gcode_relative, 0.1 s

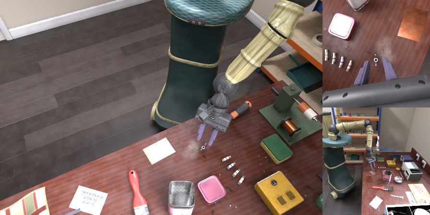R 517 172 51, 41 -8 -91, -19 -98 0, 33. Camera 1009 175 870, -56 -19 -80, -32 95 0

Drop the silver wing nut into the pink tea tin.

G91 G1 X-0.2 Y-0.1 Z0.0
